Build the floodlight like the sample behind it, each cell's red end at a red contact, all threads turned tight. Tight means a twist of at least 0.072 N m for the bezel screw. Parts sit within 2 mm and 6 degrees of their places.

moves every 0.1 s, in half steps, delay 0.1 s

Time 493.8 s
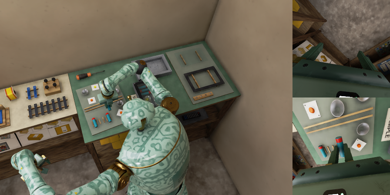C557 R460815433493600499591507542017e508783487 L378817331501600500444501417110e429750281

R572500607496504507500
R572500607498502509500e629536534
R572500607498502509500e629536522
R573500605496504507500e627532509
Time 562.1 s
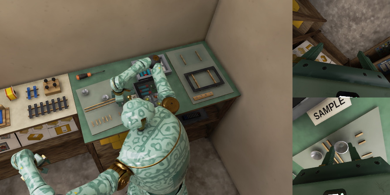C557 R475825446501600501517501401042e527779494 L378818331501600500444501417110e429750281

R525456585500516500500
R532470607500520500500
R540484619498522499500
R546494621501522498500
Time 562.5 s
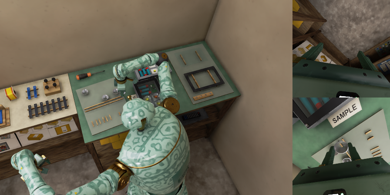C557 R479816462500600500507500400042e541776496 L378818331501600500444501417110e429750281

R550500620501522498500
R555500616501522498500
R564500613501524498500
R572500610503524497500
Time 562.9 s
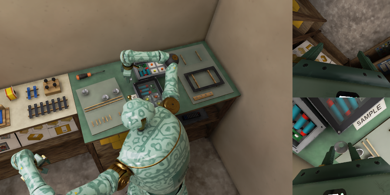C557 R489815487501600499491499400042e558780497 L378818331501600500444501417110e429750281

R579500605503524497500
R585500600501522498500
R589502595503522500500
R592506590503522497500
